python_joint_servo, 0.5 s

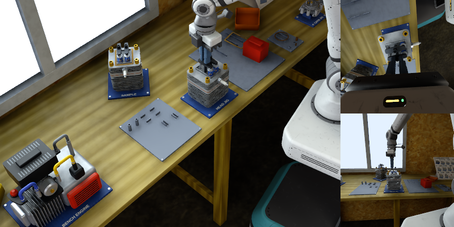R joints -23 11 110 0 60 132, 475 174 187, 0 0 -100, -94 33 0, 9. Torso joints 464. Base. Camera -150 1203 1247, 41 -53 -74, -83 -56 -6
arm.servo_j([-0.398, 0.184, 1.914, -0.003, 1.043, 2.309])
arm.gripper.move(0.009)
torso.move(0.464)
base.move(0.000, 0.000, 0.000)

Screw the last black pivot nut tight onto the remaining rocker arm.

arm.servo_j([-0.400, 0.187, 1.911, -0.003, 1.045, 2.841])
arm.gripper.move(0.024)
